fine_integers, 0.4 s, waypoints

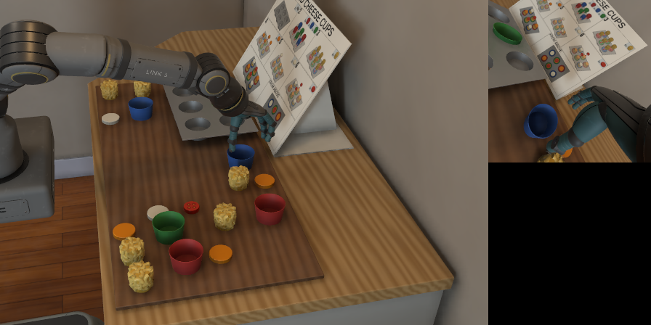R 584 -75 82, 0 0 -100, 94 35 0, 71, tips 13 -3 104, 18 81 105, 3 81 105. Base. Camera 286 -1123 788, 22 79 -57, 97 -25 3
58377,-7464,8211,-17883,-25826,-56,7135,1278,-269,10442,1804,8135,10530,337,8117,10548,0,0,0

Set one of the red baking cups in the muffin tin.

58268,-23370,7714,-20267,-24061,30,7142,1290,-220,10447,1799,8146,10529,340,8165,10545,15,10,2
